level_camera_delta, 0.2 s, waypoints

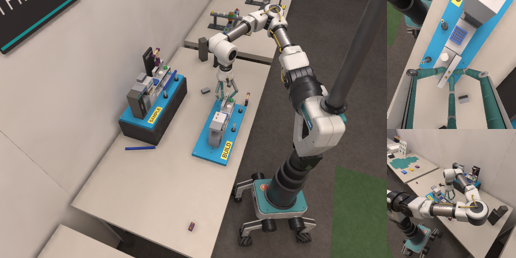R 130 959 921, 2 100 -1, -93 2 36, 16, tips 0 -22 199, 8 6 197, -8 6 197. Base. Camera 1084, -2 80 60, 100 3 0

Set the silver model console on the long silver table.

R494452510500503500514t500494500i510505501m490505501 B500500500
